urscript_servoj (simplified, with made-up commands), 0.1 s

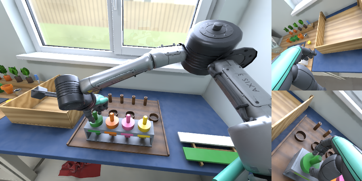R joints 127 21 -113 111 -105 86 -62, 487 -32 131, 4 -1 -100, 87 -49 4, 29, tips 14 25 124, 24 70 125, 5 68 124, -10 42 58, -22 41 53. L joints 70 64 -28 111 68 -97 31, 506 316 260, 0 0 -100, -100 0 0, 96, tips 15 12 123, 21 -106 124, 4 -106 125, -13 -107 122, -28 -104 102. Torso joints 230. Base. Head -25 24. Camera 147 -39 453, 76 -39 -52, -42 -90 6
right: servoj([2.2110, 0.3592, -1.9729, 1.9382, -1.8313, 1.5050, -1.0750])
right: rq_move(178)
right: set_thumb([0.014, 0.025, 0.124])
right: set_index([0.024, 0.070, 0.125])
right: set_middle([0.005, 0.068, 0.124])
right: set_ring([-0.010, 0.042, 0.058])
right: set_little([-0.022, 0.041, 0.053])
left: servoj([1.2199, 1.1237, -0.4921, 1.9425, 1.1869, -1.6975, 0.5496])
left: rq_move(0)
left: set_thumb([0.015, 0.012, 0.123])
left: set_index([0.021, -0.106, 0.124])
left: set_middle([0.004, -0.106, 0.125])
left: set_ring([-0.013, -0.107, 0.122])
left: set_little([-0.028, -0.104, 0.102])
set_torso([0.230])
set_base([0.000, 0.000, 0.0000])
set_head([-0.4434, 0.4234])

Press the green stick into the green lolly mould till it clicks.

right: servoj([2.2545, 0.3759, -1.9287, 1.9259, -1.7785, 1.5391, -1.1261])
right: rq_move(97)
right: set_thumb([0.015, 0.008, 0.124])
right: set_index([0.024, 0.084, 0.126])
right: set_middle([0.006, 0.084, 0.125])
right: set_ring([-0.010, 0.040, 0.062])
right: set_little([-0.021, 0.040, 0.057])
left: servoj([1.2186, 1.1247, -0.4917, 1.9437, 1.1873, -1.6967, 0.5501])
set_base([0.000, 0.000, 0.0002])
set_head([-0.4410, 0.4244])
